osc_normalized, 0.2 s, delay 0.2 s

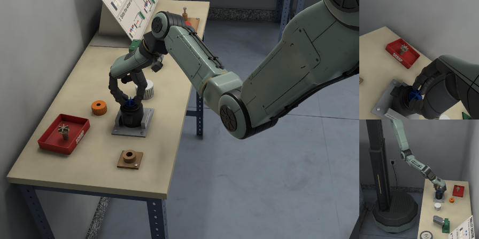R 524 -434 931, 0 0 -100, 100 -7 0, 22, tips 20 33 149, 31 75 150, 9 74 150, -13 51 67. Camera 253 468 1657, 10 -74 -66, -99 -11 -3

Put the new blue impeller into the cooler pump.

[0.000, 0.000, 0.000, 0.000, 0.000, 0.000, 0.60, -0.007, -0.070, 0.013, 0.006, 0.045, 0.007, 0.005, 0.032, 0.007, 0.000, 0.000, 0.000]
